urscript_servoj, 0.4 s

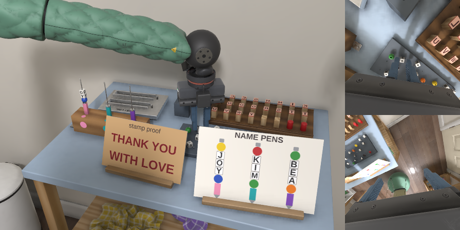R joints 121 50 -96 103 -67 102 -125, 718 -256 327, 0 0 -100, 0 -100 0, 110. L joints 110 36 -117 96 -75 74 -87, 829 167 37, 0 0 -100, 63 -78 0, 19. Torso joints 487. Camera 154 -184 553, 71 46 -54, 52 -85 -3
servoj([2.1050, 0.8691, -1.6827, 1.8015, -1.1722, 1.7766, -2.1874]) # right
rq_move(0) # right
servoj([1.9207, 0.6338, -2.0354, 1.6720, -1.3129, 1.2978, -1.5262]) # left
rq_move(211) # left
set_torso([0.487])

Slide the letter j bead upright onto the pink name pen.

servoj([1.9153, 0.6342, -2.0389, 1.6770, -1.3263, 1.2880, -1.5196]) # left
rq_move(255) # left
